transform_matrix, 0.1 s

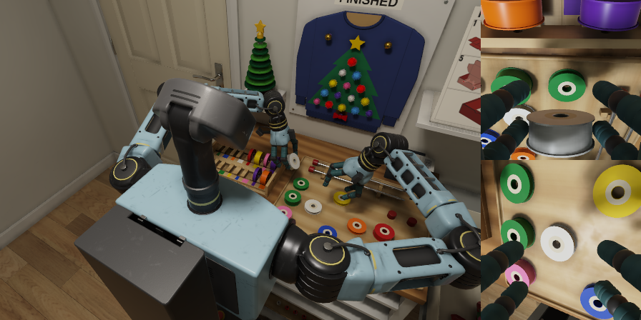R 468 -185 121, -2 44 -90, 6 -90 -44, 55, tips 19 -36 131, 19 36 131, -19 36 131, -19 -36 131. L 513 9 120, 1 -27 -96, 100 3 0, 47, tips 19 32 131, 19 -32 131, -19 -35 132, -19 35 132. Base. Camera -216 -259 802, 63 40 -66, 51 -86 -4
right matrix: 0.998 0.059 -0.016 0.468 0.060 -0.897 0.438 -0.185 0.011 -0.439 -0.899 0.121; gripper: 0.055; thumb: 0.019 -0.036 0.131; index: 0.019 0.036 0.131; middle: -0.019 0.036 0.131; ring: -0.019 -0.036 0.131
left matrix: -0.026 1.000 0.009 0.513 0.962 0.027 -0.273 0.009 -0.273 0.001 -0.962 0.120; gripper: 0.047; thumb: 0.019 0.032 0.131; index: 0.019 -0.032 0.131; middle: -0.019 -0.035 0.132; ring: -0.019 0.035 0.132
base: 0.000 0.000 0.000

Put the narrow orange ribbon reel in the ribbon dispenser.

right matrix: 0.996 0.087 -0.014 0.449 0.087 -0.966 0.243 -0.231 0.008 -0.243 -0.970 0.103; thumb: 0.019 -0.036 0.132
left matrix: -0.028 1.000 0.003 0.525 0.989 0.028 -0.148 0.075 -0.148 -0.001 -0.989 0.122; gripper: 0.048; middle: -0.019 -0.022 0.130; ring: -0.019 0.022 0.130
